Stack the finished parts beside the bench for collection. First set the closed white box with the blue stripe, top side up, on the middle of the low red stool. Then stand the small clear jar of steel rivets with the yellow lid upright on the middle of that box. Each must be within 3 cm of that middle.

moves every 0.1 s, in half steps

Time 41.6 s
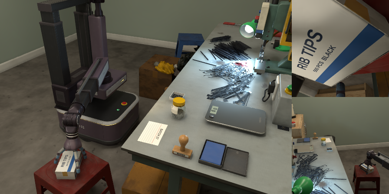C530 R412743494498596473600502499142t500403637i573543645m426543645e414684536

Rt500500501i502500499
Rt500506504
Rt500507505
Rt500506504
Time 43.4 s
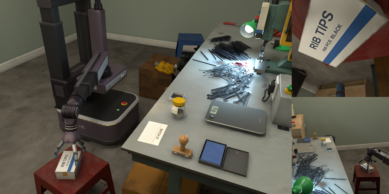C530 R411731494498596472600502499142t500414645i574543644m425543645e414671536

R500432500e500444502
R500432500e500444502
R500438500e500444500
R500448500e499448494
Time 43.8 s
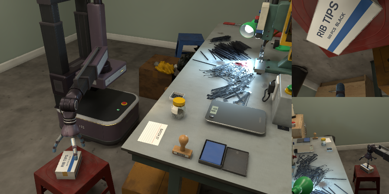C530 R411721494498596472600502499142t500414645i574543644m425543645e414661536

hold
hold
R500498500
hold
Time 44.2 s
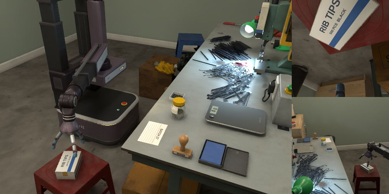C530 R411717494498596473600502499142t500414645i574543644m425543645e414657536

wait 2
R500496500
R500490500
R500484500e500484502
R500476500e500476502
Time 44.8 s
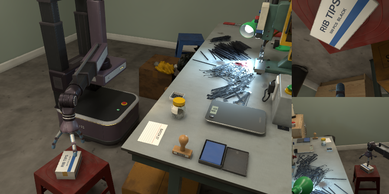C530 R411715494498596473600502499142t500414645i574543644m425543645e414656536

R500468500e500468502
R500458500e500460502
R500450500e500452502
R500444500e500446502
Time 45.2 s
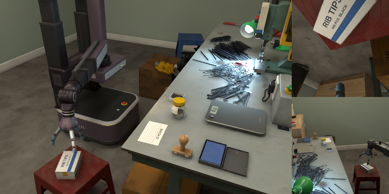C530 R411709494498596473600502499142t500414645i574543644m425543645e414650536

R500438500e501444504
R500432500e501444508
R500430500e501444508
R500430500e501444506
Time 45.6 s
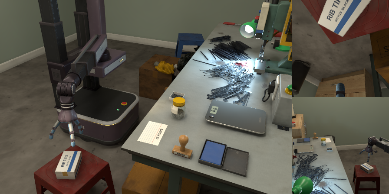C530 R411699494498596472600502499142t500414645i574543644m425543645e414640536

R500432500e499444504
R500432500e500444502
R500432500e500444502
R500432500e500444502
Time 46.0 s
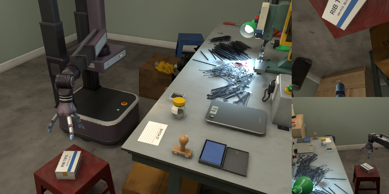C530 R411689494498596472600502499142t500414645i574543644m425543645e414630536

R500432500e500444502
R500432500e500444502
R500432500e500444502
R500432500e502444502
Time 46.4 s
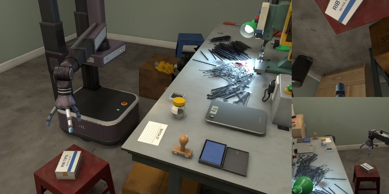C530 R411679494498596472600502499142t500414645i574543644m425543645e414620536

R500432500e502444502
R500430500e502444502
R500434500e500444502
R500432500e500444502
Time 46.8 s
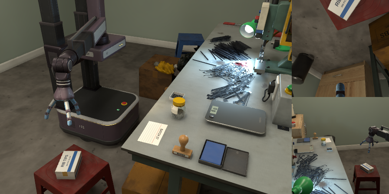C530 R411669494498596472600502499142t500414645i574543644m425543645e414610536

R500432500e500444502
R500432500e502444502
R500430500e502444502
R500430500e502444502
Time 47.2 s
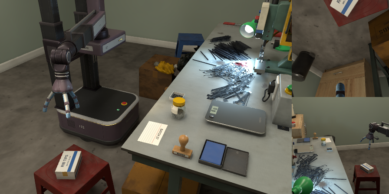C530 R411659494498596472600502499142t500414645i574543644m425543645e414600536

R502432500e502444502
R502432500e500444502
R500432500e500444500
R500430500e500444502
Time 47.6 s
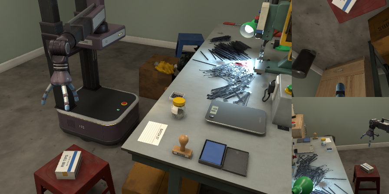C530 R411649494498596472600502499142t500414645i574543644m425543645e414590536

R500432500e500444502
R500432500e500444502
R500434500e500444500
R500432500e500444502
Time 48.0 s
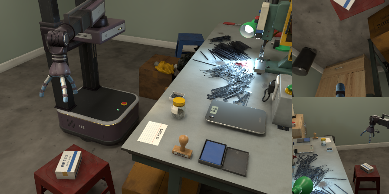C530 R411639494498596472600502499142t500414645i574543644m425543645e414580536

R500432500e500444502
R500432500e500444502
R500432500e500444502
R500434500e500444500
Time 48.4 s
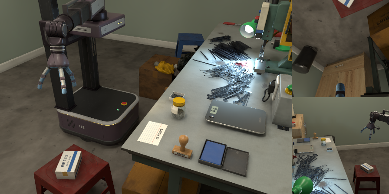C530 R411629494498596472600502499142t500414645i574543644m425543645e414570536

R500438500e500444498
R500446500e499444494
R500454500e499454496
R500466500e500466498
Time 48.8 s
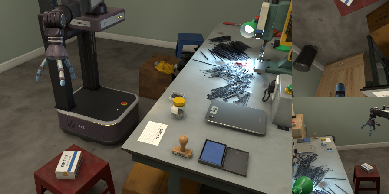C530 R411619494498596473600502499142t500414645i574543644m425543645e414560536

R500478500e500478500
R500488500
hold
hold
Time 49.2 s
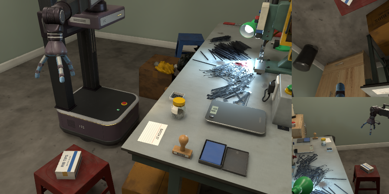C530 R411616494498596473600502499142t500414645i574543644m425543645e414557536

hold
hold
R500498500
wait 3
R513498496498502498500t500502501i499499501m504498502
R530498493498506498500t500508502i494496502m509495502
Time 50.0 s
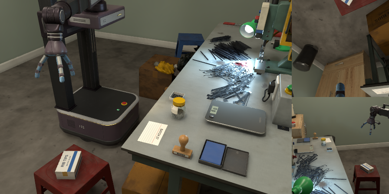C530 R412616494498596473600502499142t500414645i574543644m426543645e414557536

R559498486497512493500t500512502i491494502m512493502
R587498478495518491500t500511501i491495501
R616496471494524487500t500506500i491495501m510494500
R636496466494528485500t500506500i489494500m509495500
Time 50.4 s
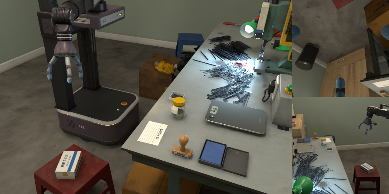C530 R425616491500596471599497489129t500427647i564537647m439535647e425557534

R644496466495530483500t500507500i489494500m509495500
R646496464495530483500t500507500i490494500m509495500
R648494464495532481500t500507500i491495500m503498500
R648494464495532481500t500507500i496497500m503498500
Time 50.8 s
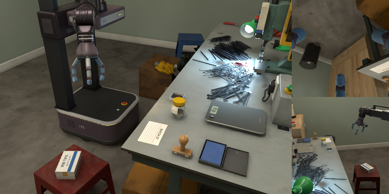C530 R450615485504595468595487472106t500435647i551530647m449530647e444557529

R648494464495532479500t500508500i496498500m503498500
R646494464497532479500t500501500m501499500
R646494464498532477500t500502500i491495500m508495500
R648494462498532477500t500499500i499500500m501499500
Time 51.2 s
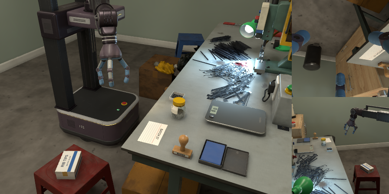C530 R476614478508593465585475454098t500440647i547527647m451528647e464557524

R648494462500532478500t500502500i500499500
R648494464500534476500t500504500i504502500m498501500
R646494464500534476500i502501500
R646494464502534476500
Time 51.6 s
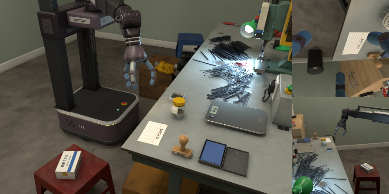C530 R502613472514591462570464438095t500444647i547527647m452527647e484557518

R644494464502534476500
R640494465502534476500
R625494470502530478500
R604494475503524482500
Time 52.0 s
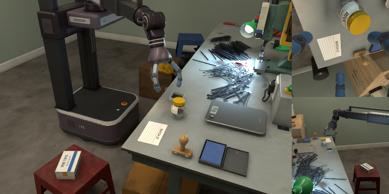C530 R526612466518590460551457426094t500445647i547527647m452527647e504557513

R572496482502516486500
R549498488502510490500
R525498494501506494500
hold
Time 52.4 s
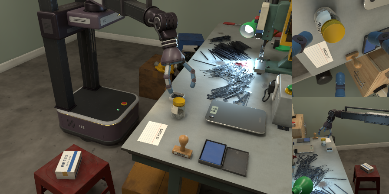C530 R536612463521589460542455421094t500445647i547527647m452527647e512557510

hold
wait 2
R500508500e500508500
R498524500e500524500
R500544500e500540498
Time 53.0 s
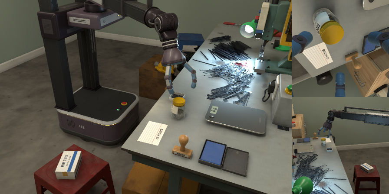C530 R537613463521589460541455421094t500445647i547527647m452527647e512558510

R500560500e503552496
R500568500e505556495
R500568500e503556494
R500566500e503556496
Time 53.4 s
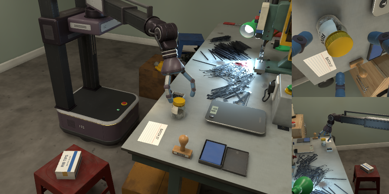C530 R537623463520590461541456420094t500445647i547527647m452527647e512568509

R500562500e500556500
R500554500e497556506
R500536500e497540506
hold
